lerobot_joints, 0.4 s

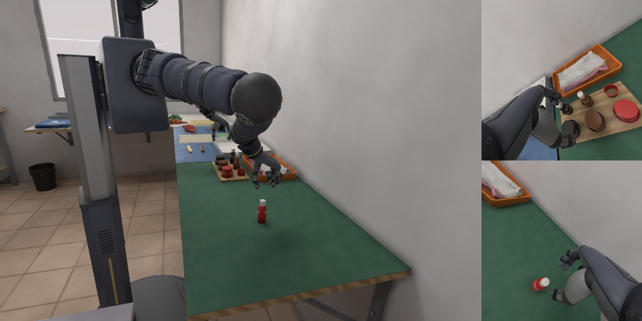R joints 70 77 -109 136 17 -62 90, 390 -288 155, 0 0 -100, 99 -11 0, 44, tips 15 18 124, 23 76 125, 6 77 126, -10 40 66, -21 39 60. L joints 76 66 -99 119 38 -54 67, 501 253 188, 1 0 -100, -99 11 -1, 71, tips 15 -4 125, 24 -90 126, 6 -90 126, -10 -40 66, -21 -39 59. Torso joints 815. Base. Camera -120 -930 522, 51 80 -33, 85 -53 3
{"right_j1.pos": 70.1, "right_j2.pos": 77.0, "right_j3.pos": -109.0, "right_j4.pos": 135.9, "right_j5.pos": 17.0, "right_j6.pos": -62.3, "right_j7.pos": 90.2, "right_grip.pos": 46, "right_thumb_x.pos": 14.7, "right_thumb_y.pos": 17.6, "right_thumb_z.pos": 124.4, "right_index_x.pos": 23.3, "right_index_y.pos": 76.4, "right_index_z.pos": 125.2, "right_middle_x.pos": 6.4, "right_middle_y.pos": 76.5, "right_middle_z.pos": 125.5, "right_ring_x.pos": -9.8, "right_ring_y.pos": 40.3, "right_ring_z.pos": 65.8, "right_little_x.pos": -21.4, "right_little_y.pos": 39.1, "right_little_z.pos": 60.0, "left_j1.pos": 75.8, "left_j2.pos": 65.5, "left_j3.pos": -99.3, "left_j4.pos": 119.4, "left_j5.pos": 37.8, "left_j6.pos": -53.6, "left_j7.pos": 66.8, "left_grip.pos": 74, "left_thumb_x.pos": 14.7, "left_thumb_y.pos": -3.9, "left_thumb_z.pos": 124.6, "left_index_x.pos": 23.8, "left_index_y.pos": -89.5, "left_index_z.pos": 125.9, "left_middle_x.pos": 6.1, "left_middle_y.pos": -90.0, "left_middle_z.pos": 125.6, "left_ring_x.pos": -9.7, "left_ring_y.pos": -40.2, "left_ring_z.pos": 65.9, "left_little_x.pos": -20.9, "left_little_y.pos": -39.2, "left_little_z.pos": 59.5, "t1.pos": 814.6, "forward.pos": 0.0, "left.pos": 0.0, "turn_left.pos": 0.0}

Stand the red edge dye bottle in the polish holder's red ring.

{"right_j1.pos": 70.1, "right_j2.pos": 77.1, "right_j3.pos": -109.0, "right_j4.pos": 135.9, "right_j5.pos": 17.0, "right_j6.pos": -62.3, "right_j7.pos": 90.2, "right_grip.pos": 46, "right_thumb_x.pos": 14.5, "right_thumb_y.pos": 16.7, "right_thumb_z.pos": 124.6, "right_index_x.pos": 23.3, "right_index_y.pos": 76.6, "right_index_z.pos": 125.3, "right_middle_x.pos": 6.4, "right_middle_y.pos": 77.0, "right_middle_z.pos": 125.0, "right_ring_x.pos": -10.2, "right_ring_y.pos": 40.3, "right_ring_z.pos": 65.7, "right_little_x.pos": -21.2, "right_little_y.pos": 39.2, "right_little_z.pos": 60.2, "left_j1.pos": 74.5, "left_j2.pos": 78.5, "left_j3.pos": -99.4, "left_j4.pos": 128.0, "left_j5.pos": 37.5, "left_j6.pos": -50.5, "left_j7.pos": 63.0, "left_grip.pos": 89, "left_thumb_x.pos": 14.8, "left_thumb_y.pos": 3.3, "left_thumb_z.pos": 124.6, "left_index_x.pos": 23.9, "left_index_y.pos": -96.8, "left_index_z.pos": 125.9, "left_middle_x.pos": 6.1, "left_middle_y.pos": -97.5, "left_middle_z.pos": 125.6, "left_ring_x.pos": -9.7, "left_ring_y.pos": -40.1, "left_ring_z.pos": 65.9, "left_little_x.pos": -21.5, "left_little_y.pos": -39.3, "left_little_z.pos": 59.0, "t1.pos": 814.6, "forward.pos": 0.0, "left.pos": 0.0, "turn_left.pos": 0.0}
